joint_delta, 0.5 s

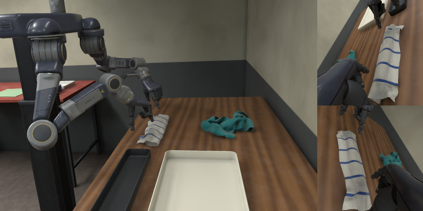R joints 76 31 -104 125 32 -71 -7, 372 -73 936, 13 0 -99, 63 77 9, 62, tips 15 -6 124, 15 99 125, 6 44 74, -10 40 66, -21 39 60. L joints 94 60 -109 123 63 -50 -22, 372 194 937, 14 0 -99, -63 77 -8, 63, tips 15 6 125, 15 -100 126, 7 -43 74, -10 -40 66, -21 -39 60. Torso joints 636. Base. Camera 639 -1202 1351, -16 95 -28, 99 15 -6

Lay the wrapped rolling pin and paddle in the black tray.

R169418757426256334842499t500501500i500499500m500499499l500500500 L350332603489173279945499t500499500i500501500m500499499r500500500l500500500 B500500500
